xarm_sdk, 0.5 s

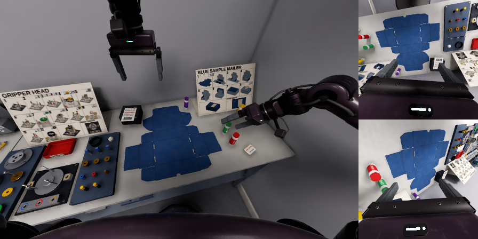R 456 -227 220, 18 65 -74, -23 76 61, 110. L 497 120 417, 0 0 -100, 0 100 0, 110. Base. Head 0 49. Camera 133 -3 620, 66 0 -75, 0 -100 0
right.set_servo_cartesian([455.7, -227.4, 219.6, 140.5, 16.6, -176.0])
right.set_gripper_position(850)
left.set_servo_cartesian([497.5, 120.5, 417.1, 179.9, -0.1, -180.0])
left.set_gripper_position(850)
base.move(0.0, 0.0, 0.0)
head.move(0.0, 48.8)

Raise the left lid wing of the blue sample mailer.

right.set_servo_cartesian([452.2, -137.0, 201.2, 143.8, 6.6, -172.6])
left.set_servo_cartesian([497.9, 120.7, 417.0, 179.9, 0.0, -180.0])
head.move(0.0, 48.7)
